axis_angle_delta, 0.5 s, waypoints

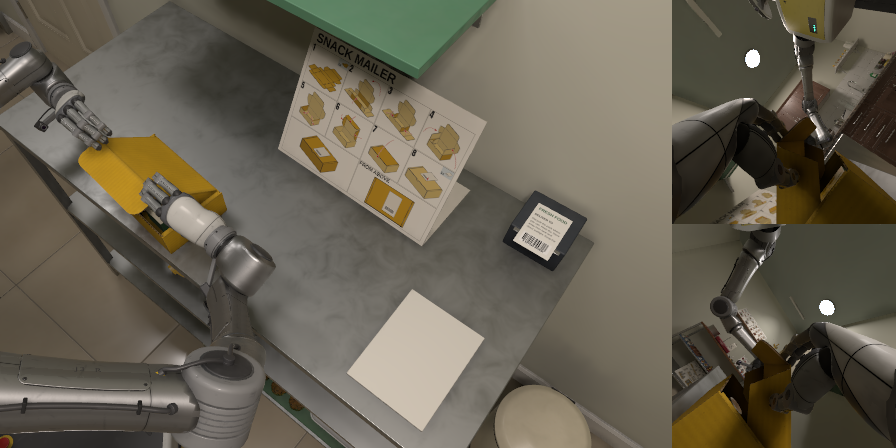R 538 -73 996, 24 88 -41, -27 47 84, 54, tips 13 16 134, 25 87 136, 7 85 136, -11 86 131. L 556 130 997, 7 -91 -41, 35 41 -84, 53, tips 13 -16 135, 25 -85 135, 6 -86 135, -11 -86 132. Base. Camera 277 -711 1872, 41 33 -85, 62 -78 0

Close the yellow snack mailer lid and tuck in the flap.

right position: -2.6 -0.4 -3.5; rotation: -0.89 0.37 -0.26 15.3; gripper: 5.2; thumb: 0.0 0.0 0.0; index: 0.0 -0.5 0.0; middle: 0.0 0.0 0.0; ring: 0.0 0.0 0.0
left position: -2.4 0.8 -3.4; rotation: 0.96 0.18 0.23 15.2; gripper: 5.1; thumb: 0.0 -0.1 -0.1; index: 0.0 0.1 0.1; middle: 0.0 0.0 0.0; ring: 0.0 0.0 0.0
base: 0.0 0.0 0.0
